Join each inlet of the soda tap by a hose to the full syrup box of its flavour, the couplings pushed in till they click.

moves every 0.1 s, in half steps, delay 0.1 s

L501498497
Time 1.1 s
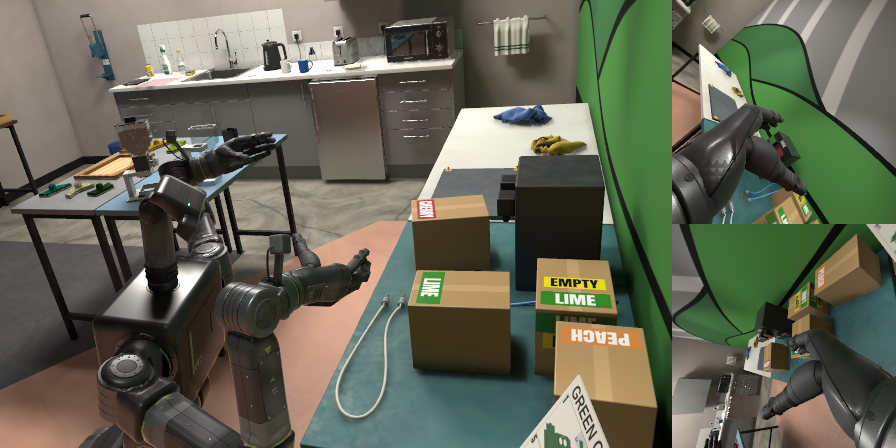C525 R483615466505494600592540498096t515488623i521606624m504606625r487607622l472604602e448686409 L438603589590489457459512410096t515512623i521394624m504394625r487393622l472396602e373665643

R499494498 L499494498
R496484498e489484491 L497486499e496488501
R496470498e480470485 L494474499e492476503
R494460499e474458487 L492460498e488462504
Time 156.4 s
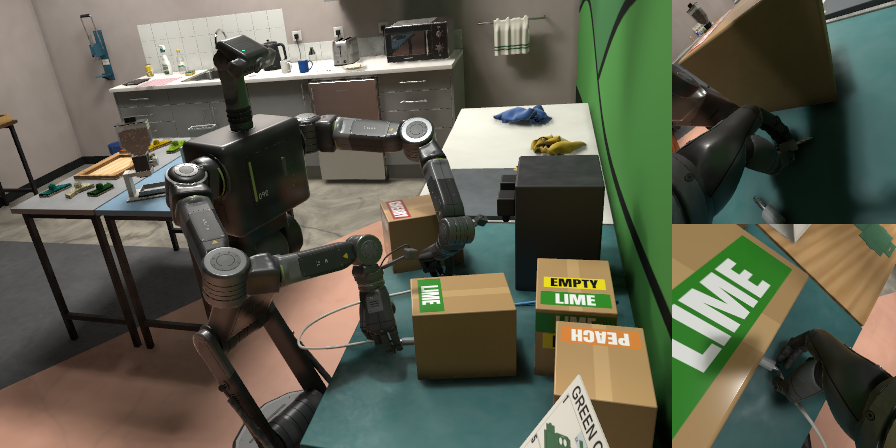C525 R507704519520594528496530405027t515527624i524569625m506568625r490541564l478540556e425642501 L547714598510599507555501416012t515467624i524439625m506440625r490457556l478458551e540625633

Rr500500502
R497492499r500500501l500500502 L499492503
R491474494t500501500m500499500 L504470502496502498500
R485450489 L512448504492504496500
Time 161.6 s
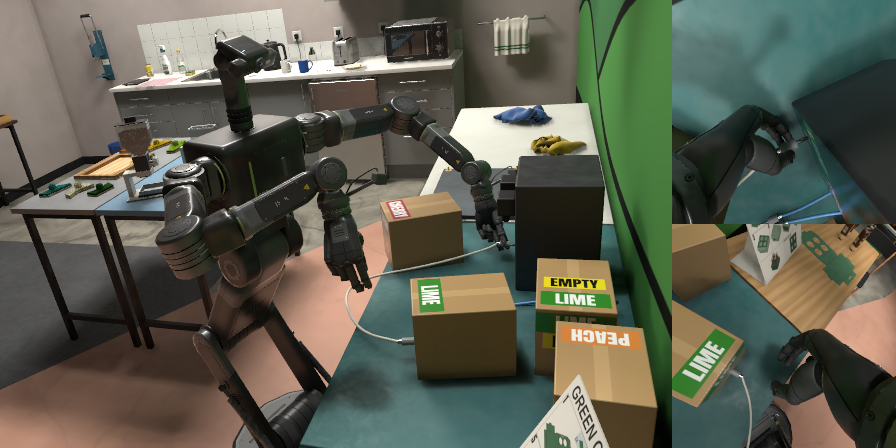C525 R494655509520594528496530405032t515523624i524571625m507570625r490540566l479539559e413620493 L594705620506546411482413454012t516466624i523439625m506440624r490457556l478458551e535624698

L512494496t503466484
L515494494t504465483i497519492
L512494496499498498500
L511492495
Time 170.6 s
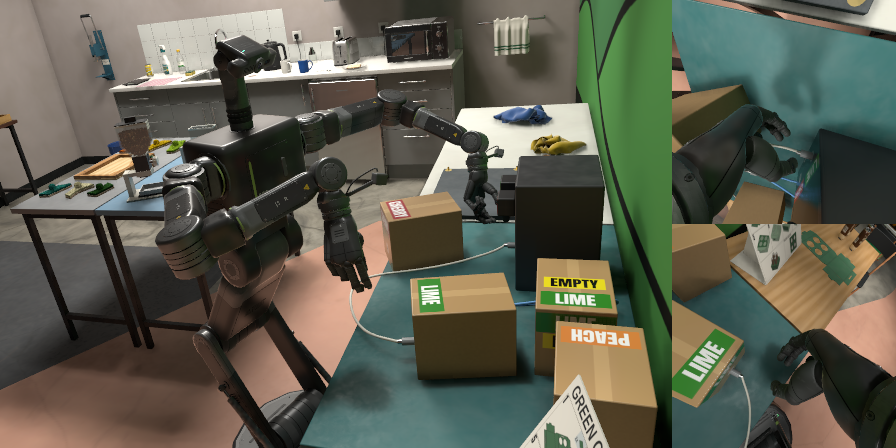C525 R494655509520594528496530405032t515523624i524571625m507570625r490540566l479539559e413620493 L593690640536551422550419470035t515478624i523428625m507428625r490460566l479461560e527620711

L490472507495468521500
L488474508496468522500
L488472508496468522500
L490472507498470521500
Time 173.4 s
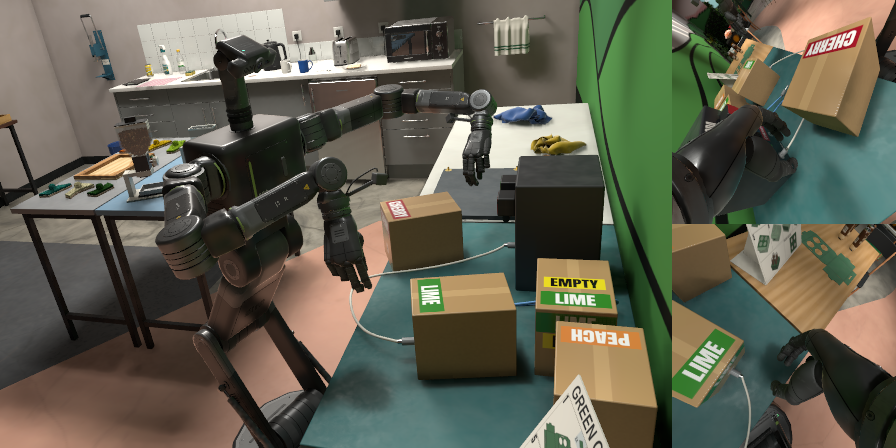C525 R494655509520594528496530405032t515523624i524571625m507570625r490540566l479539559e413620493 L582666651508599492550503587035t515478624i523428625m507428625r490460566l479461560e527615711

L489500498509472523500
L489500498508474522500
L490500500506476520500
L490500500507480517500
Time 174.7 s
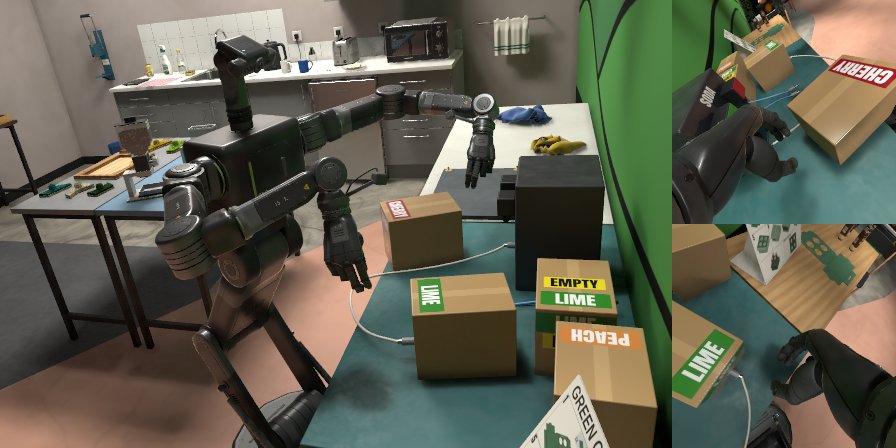C525 R494655509520594528496529405032t515523624i524571625m507570625r490540566l479539559e412620492 L578667650482598500521504598035t515478624i523428625m507428625r490460566l479461560e527615708

B511457497
B513448496
B514442496
B515438496
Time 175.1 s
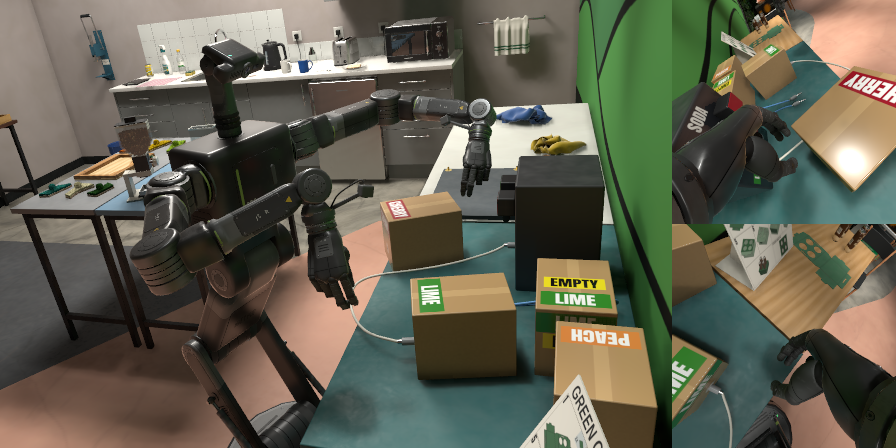C525 R485655491520594528495530405032t515523624i524571625m507570625r490540566l479539559e403620476 L571666632482598501521503598035t515478624i523428625m507428625r490460566l479461560e521615692

B516436496
B516435496
B516435496
B515440496
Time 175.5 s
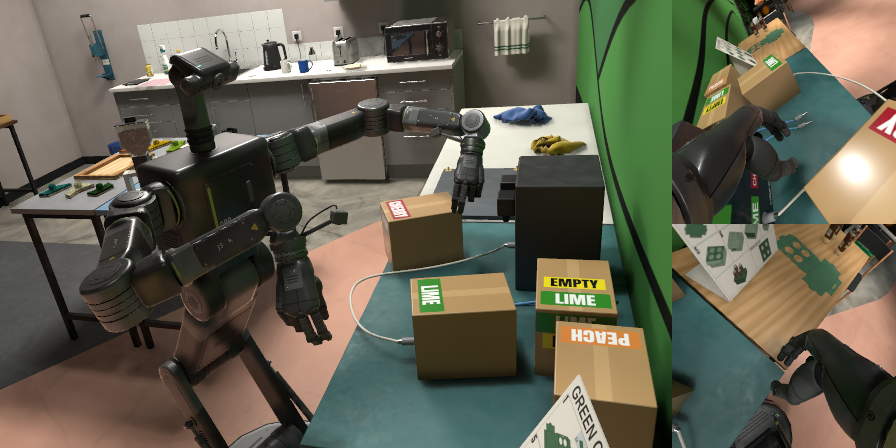C525 R473655466520594528494530405032t515523624i524571625m507570625r490540566l479539559e391620451 L560667606482598501523503597035t515478624i523428625m507428625r490460566l479461560e511615665

B513446496
B512452496
B509462497
B507473498
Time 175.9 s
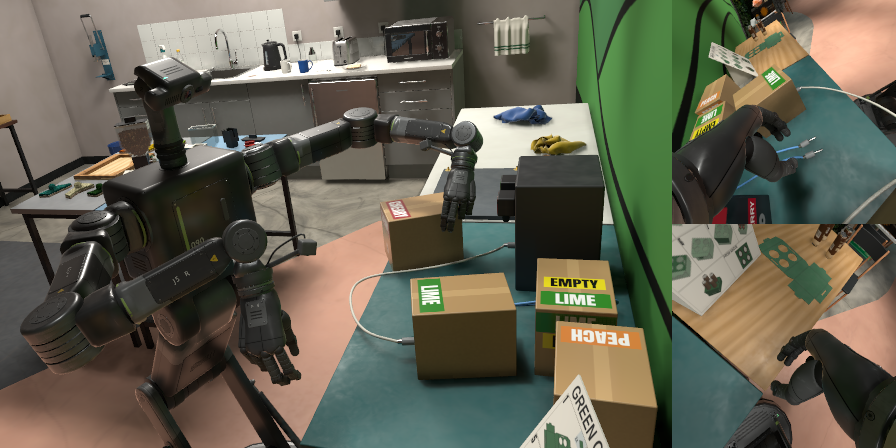C525 R459655440521594528493530405032t515523624i524571625m507570625r490540566l479539559e377620427 L548666579482598502524503597035t515478624i523428625m507428625r490460566l479461560e500615639

B504484499
hold
hold
hold
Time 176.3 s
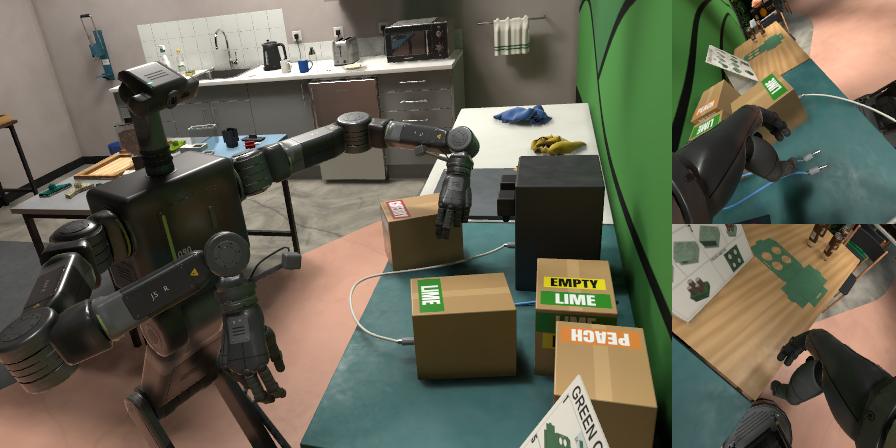C525 R456655435521594528492530405032t515523624i524571625m507570625r490540566l479539559e375620423 L545666573482598502524503597035t515478624i523428625m507428625r490460566l479461560e498615635

hold
hold
hold
hold
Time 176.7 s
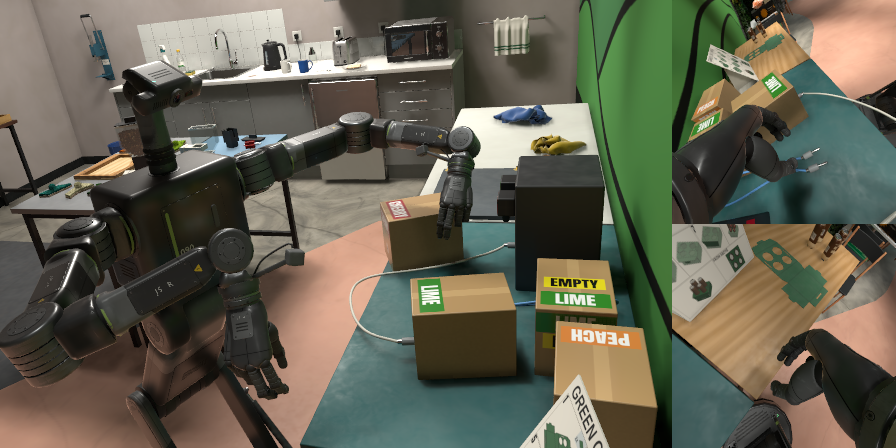C525 R457655436521594527492530405032t515523624i524571625m507570625r490540566l479539559e375620423 L546667575482598501524503597035t515478624i523428625m507428625r490460566l479461560e498615635

hold
hold
L503518501500498500500
R496498498 L511542498500496500500t500493499i500503500m500504499r500500499l500500499
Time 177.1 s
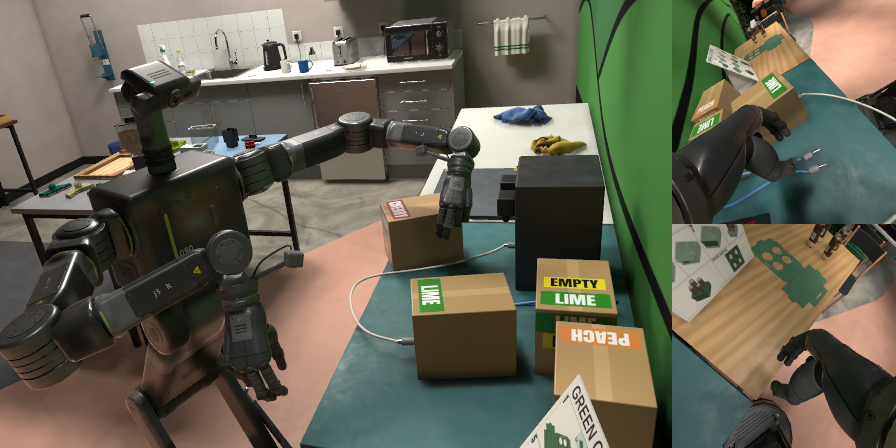C525 R457655436521594528492530405032t515523624i524571625m507570625r490540566l479539559e375620423 L546667574482598501524503597035t515478624i523428625m507428625r490460566l479461560e498615635

L517568496500494500500t500499500i500501500m500501500r500499500l500499500
L521582495500492500500t500493499i500503499m500504499r500500499l500500499
L522590497500490500500t500502501i500500501m500499501r500500501l500500501
L522590497499492498500i500499501
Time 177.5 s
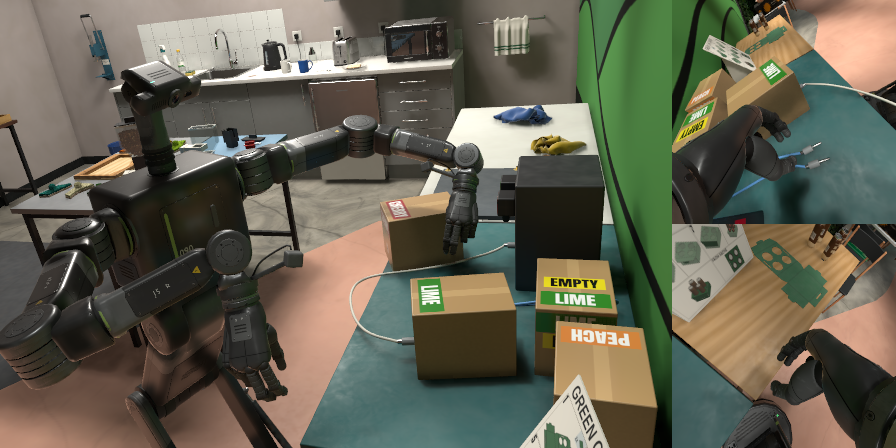C525 R457655435521594527492530405032t515523624i524571625m507570625r490540566l479539559e375620423 L550680574481598501520503598030t515475624i523430625m507430625r490460566l479461559e501618631

L518582497501494497500
L513572498502494499500
L506556498
L500544500l500500499
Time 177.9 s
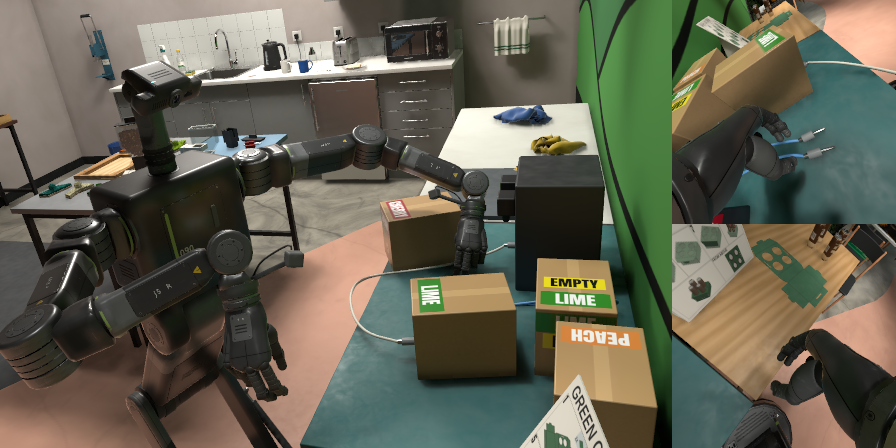C525 R457655436521594527492530405032t515523624i524571625m507570625r490540566l479539559e375620423 L554698573481598500515503599032t515476625i523429626m507430626r490460567l479461560e504624624

L497524499499500498500
hold
hold
hold
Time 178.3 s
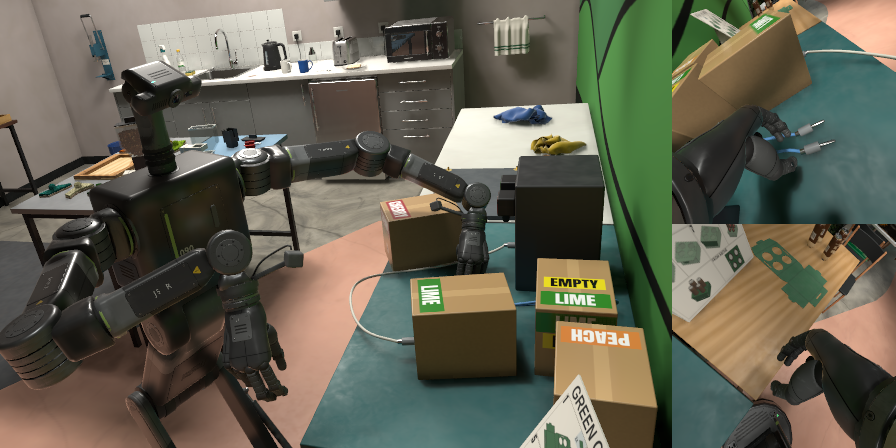C525 R457655436521594527492530405032t515523624i524571625m507570625r490540566l479539559e375620423 L555705573482598499514503599032t515477625i523429626m507430626r490460567l478461559e505627621

hold
L481508504t500497500i500503500m500503500
L466522507501502497500t500493499i500505499m500504499r500500499
L462532509t500497500i500503500m500503500
L470534506i500501500
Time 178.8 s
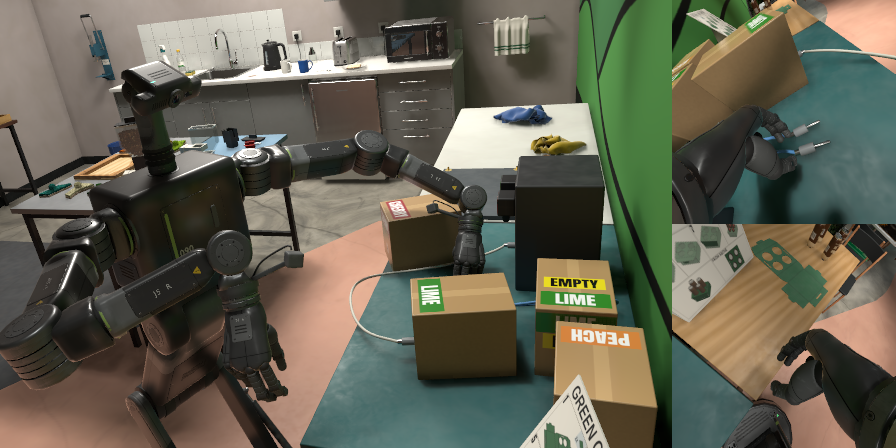C525 R457655435521594528492530405032t515523624i524571625m507570625r490540566l479539559e375620423 L551707574482598500515503599027t515474624i523432626m507432625r490460566l478461559e504627624

L481530504
L490524500t500501500
hold
hold
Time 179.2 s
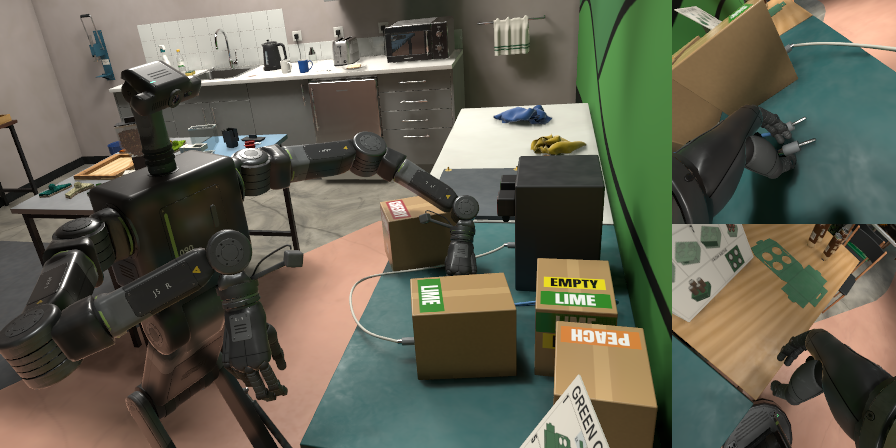C525 R457655436521594527492530405032t515523624i524571625m507570625r490540566l479539559e375620423 L547714575483598500515503599025t515473625i523433626m507433626r490460566l478461559e503629626

hold
Lt500495500i500506500m500506500
L498498501
Lt500495500i500506500m500506500
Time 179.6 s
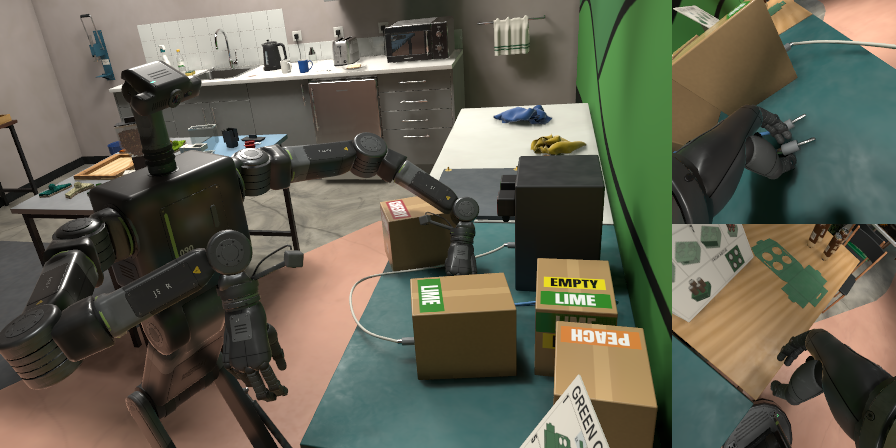C525 R457655436521594528492530405032t515523624i524571625m507570625r490540566l479539559e375620423 L547714575483599500515503599024t515473624i523434626m507434626r490460566l478461559e503629626

Lt500495500i500506500m500506500
Lt500500499i500506500m500501500
Lm500500499
Lt501489497i499505498m499506497
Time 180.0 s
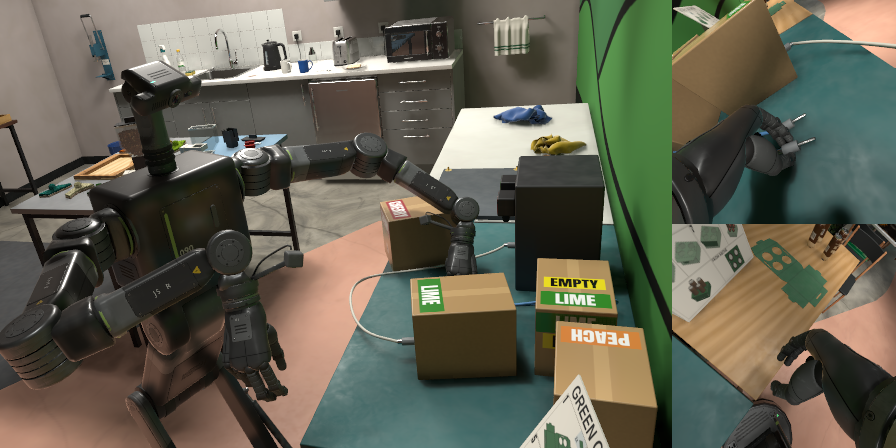C525 R457655435521594528492530405032t515523624i524571625m507570625r490540566l479539559e375620423 L548715575483599500515503599015t515470625i524441626m507439627r490460566l478461559e503629625

Lt502479494i498507497m499511496r500500497l501499498
Lt503472491i498510495m499513495
Lt503474491i498512495r500500497l501499497
Lm499513494r500500497
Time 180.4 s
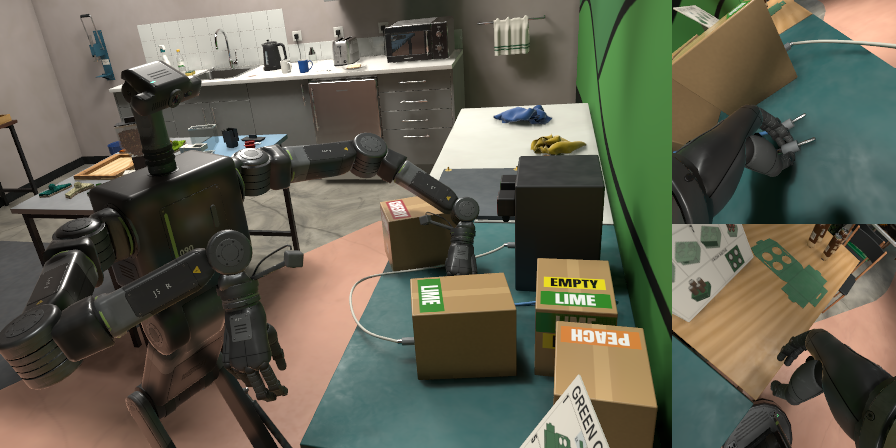C525 R457655436521594527492530405032t515523624i524571625m507570625r490540566l479539559e375620423 L548715575483599500515503599012t515468624i523442626m506440626r490460564l479460558e503629625

Lt502476491l500500498
Lr500500497l500500498
Lt502481493i498510496m500511495l500500498
Lt501483495i498509497m500510496r500499497l500499498
Ll500499498
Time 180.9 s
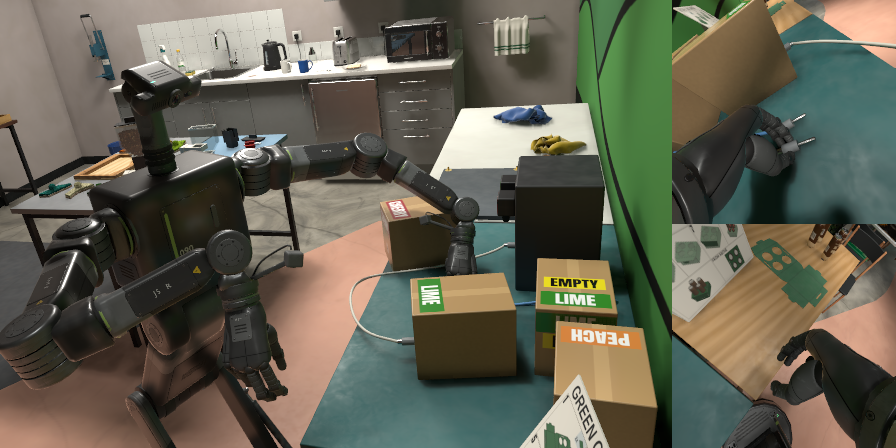C525 R457655436521594527492530405032t515523624i524571625m507570625r490540566l479539559e375620423 L548715575483599500515503599012t515468624i524442626m506440626r490460560l479460554e503629625

Lr500499498l500499498
hold
Lt501482494r500499498l500499498
hold
hold
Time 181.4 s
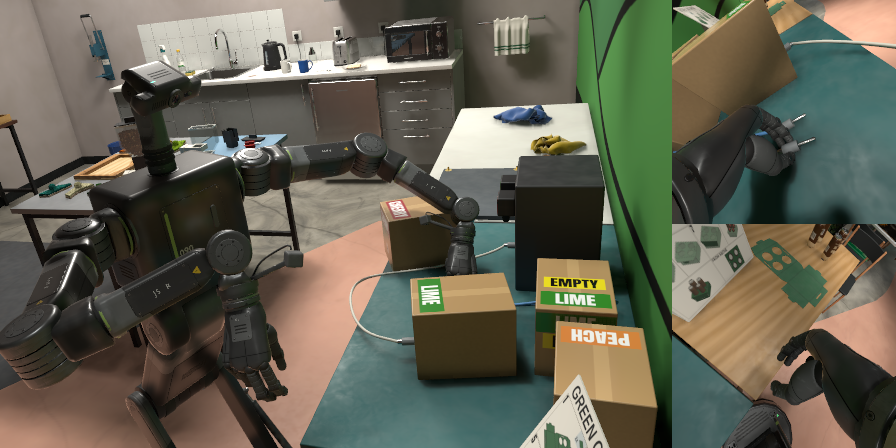C525 R457655435521594527492530405032t515523624i524571625m507570625r490540566l479539559e375620423 L548715575483599500515503599012t515468625i523442626m506440626r490459556l478458551e503629625

L492476503503502498500m500510495r499498500
L486454507508506497500e492468523
L469450519514512495500
L454460532523518494500t501480493i498510496m500511495
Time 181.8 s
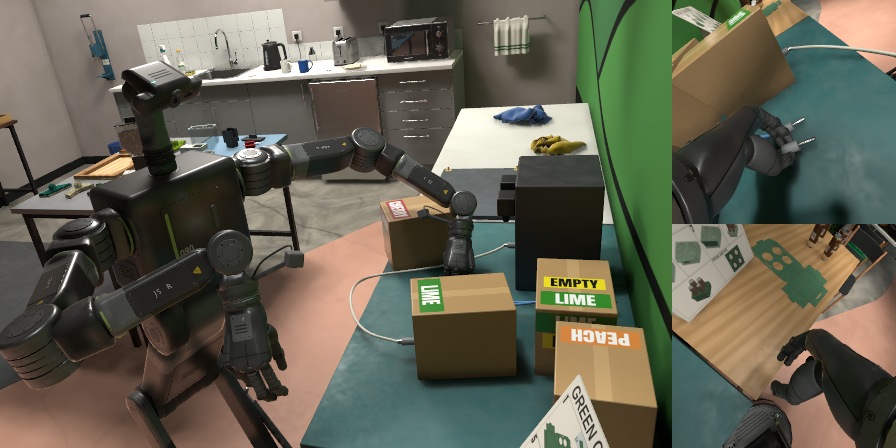C525 R457655436521594528492530405032t515523624i524571625m507570625r490540566l479539559e375620423 L546709576484599504518499598012t515468625i523442626m506440626r490457556l478458551e502626628

L444472541527524493500t502477492i498511496
L442480540528526495500t502475490i498512495m499513493
L442486540528526495500
L447486539527528496500m499513494
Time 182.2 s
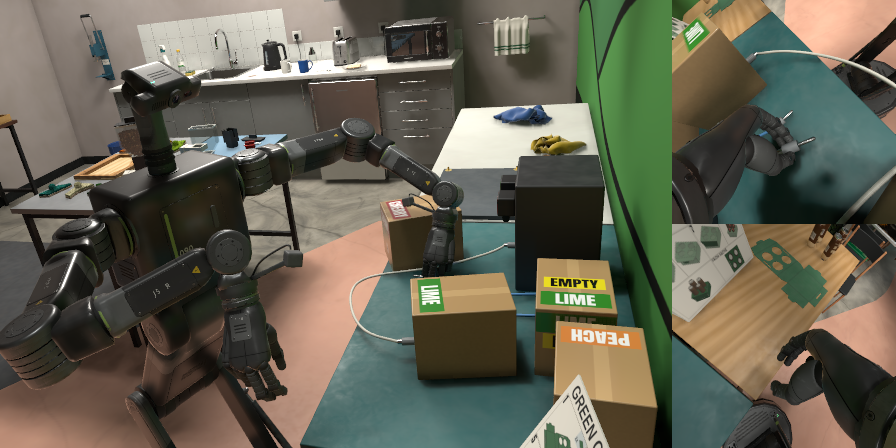C525 R457655436521594527492530405032t515523624i524571625m507570625r490540566l479539559e375620423 L535704585492597525534479592012t515468624i523442625m506440626r490457556l478458551e497621637

L455488533525530497500t502476491
L468488524522532500500
L486490512516534499500
L502494503511536498500
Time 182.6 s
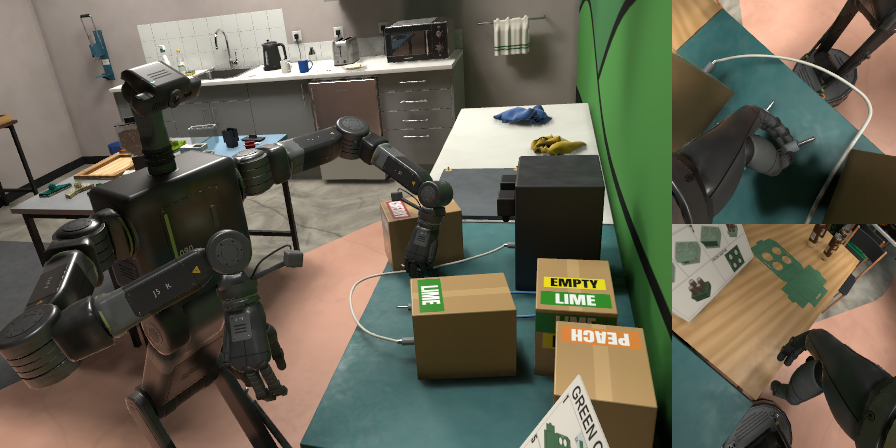C525 R457655436521594527492530405032t515523624i524571625m507570625r490540566l479539559e375620423 L528702593501591541552464577012t515468624i523442625m507440626r490457556l478458551e494620641

L512496496506538498500
L520498494506538498500
L523498491505538497500
L523498491503540498500e523492470
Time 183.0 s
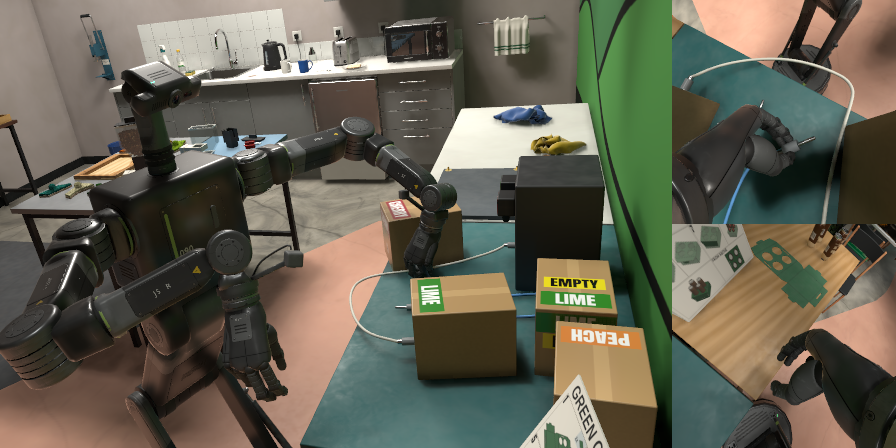C525 R457655436521594527492530405032t515523624i524571625m507570625r490540566l479539559e375620423 L532702592515589544570459558012t515468624i523442625m507440626r490457556l478458551e497620636

L523496491503540498500
L523496491505538497500
L522498492505538497500
L524496493503538498500
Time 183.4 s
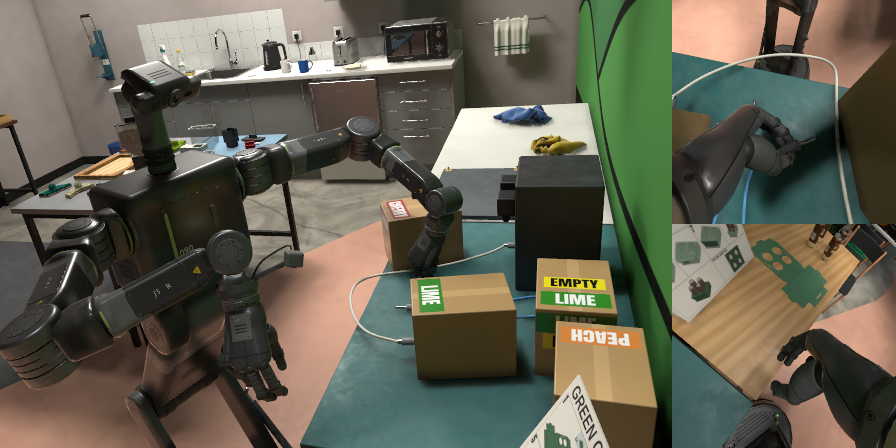C525 R457655435521594527492530405032t515523624i524571625m507570625r490540566l479539559e375620423 L538702590530587539584456532012t515468624i523442625m507440626r490457556l478458551e502618629

L523496491503538498500
L522498492503538498500
L523498494504538499500
L524496493506538501500
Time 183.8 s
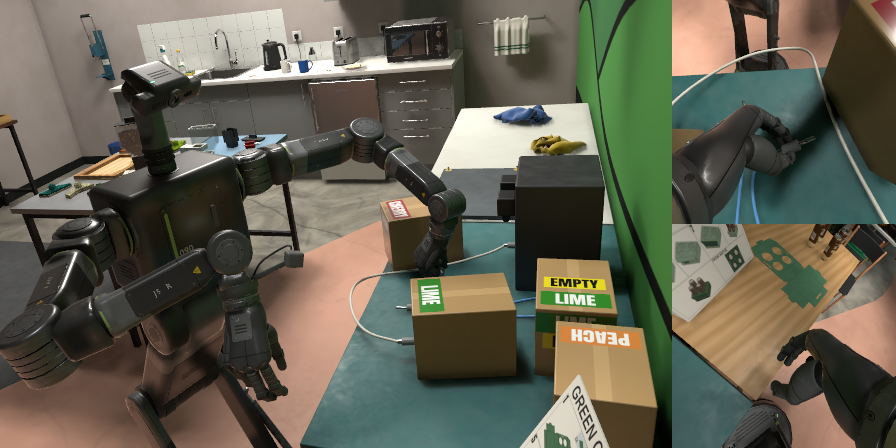C525 R457655435521594527492530405032t515523624i524571625m507570625r490540566l479539559e375620423 L544702588540586532589455510012t515468624i523442625m507440626r490457556l478458551e504618626

L524496493505538504500
L524496493507538507500
L524496493508538509500
L526496492508538509500
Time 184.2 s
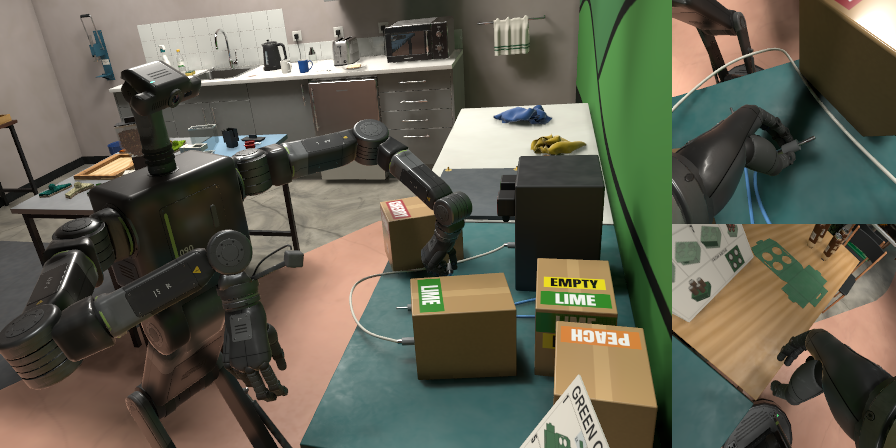C525 R457655436521594527492530405032t515523624i524571625m507570625r490540566l479539559e375620423 L550702587544586525590459483012t515468624i523442625m507440626r490457556l478458551e506619621

L524496493508536509500e512492468
L524496493508536509500
L526494492508536509500
L525496495508536509500
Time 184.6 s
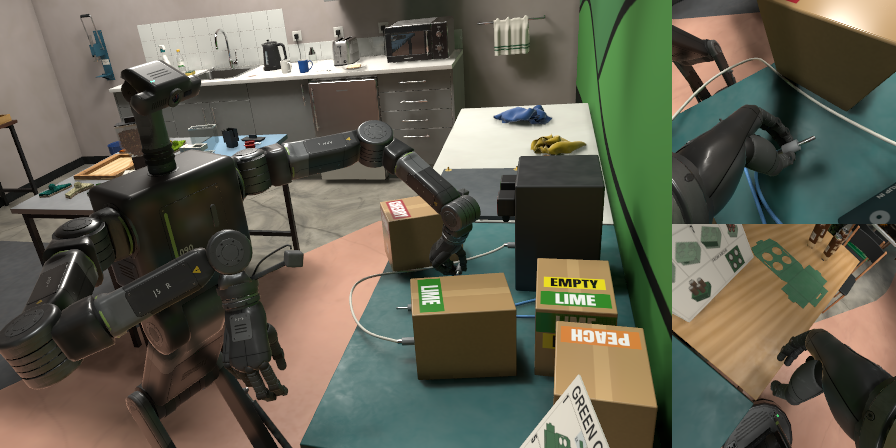C525 R457655435521594527492530405032t515523624i524571625m507570625r490540566l479539559e375620423 L555701585544588518584467457012t515468624i523442625m507440626r490457556l478458551e509618614

L524496493507536510500
L526498492507538510500
L526496492508538509500
L524496496510536508500
